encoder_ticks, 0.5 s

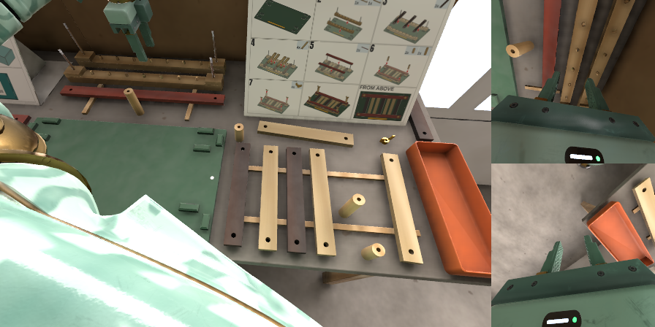R joints 90 72 -72 116 132 -121 85, 437 -355 961, 0 0 -100, 0 100 0, 42. L joints 60 78 -41 85 120 -117 -19, 458 565 934, 4 2 -100, 87 49 5, 49. Torso joints 265. Base. Head 35 59. Camera 152 39 1284, 42 30 -86, 57 -82 0
3069,2866,1225,3367,3546,669,3015,42,2729,2941,1580,3010,3411,712,1830,49,265,0,0,2048,2447,2718

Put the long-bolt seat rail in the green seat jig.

3069,2867,1225,3367,3546,669,3015,42,2729,2838,1624,2756,3211,856,1571,49,265,0,0,2048,2446,2718
